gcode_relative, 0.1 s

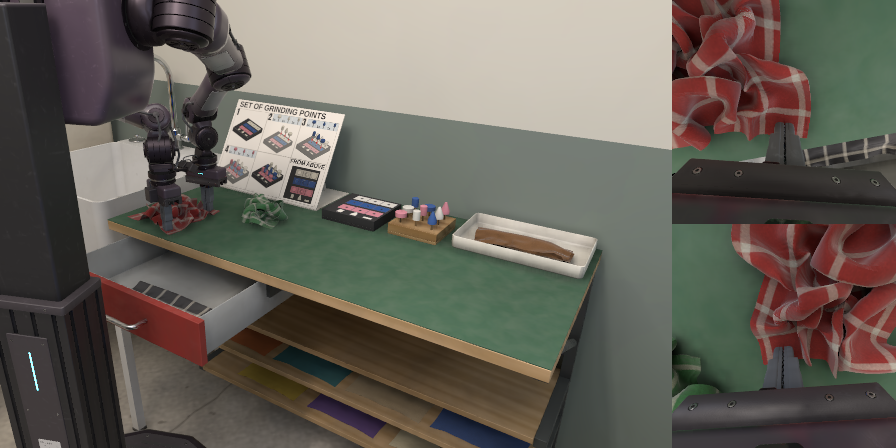R 547 -33 837, 0 0 -100, 21 98 0, 1. L 385 15 836, 0 0 -100, -63 -78 0, 0. Base. Camera -856 -659 1404, 91 16 -38, 18 -98 2

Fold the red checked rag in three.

T1 G91 G1 X-0.9 Y-0.2 Z3.4 A-0.2 B0.1 C0.0 S40.8
T2 G91 G1 X-1.0 Y0.4 Z3.1 A-0.1 B0.3 C-0.1 S40.3
